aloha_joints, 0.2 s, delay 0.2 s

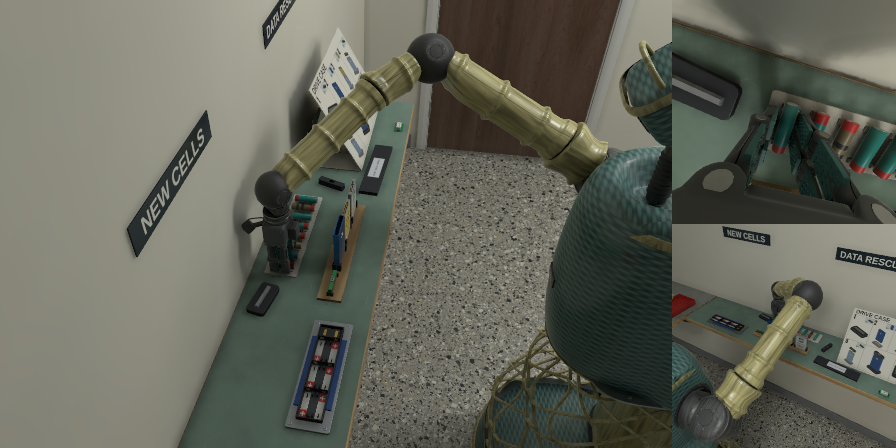R joints 121 14 45 82 -50 -64 49, 845 -20 878, 0 0 -100, -4 -100 0, 26. Torso joints 512. Base. Camera 512 1038 1981, 13 -73 -67, -99 -16 -2
[2.115, 0.237, 0.784, 1.432, -0.877, -1.112, 0.850, 0.24, 0.512, 0.000, 0.000, 0.000]

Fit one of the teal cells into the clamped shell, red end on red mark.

[2.115, 0.237, 0.784, 1.431, -0.877, -1.112, 0.849, 0.06, 0.512, 0.000, 0.000, 0.000]
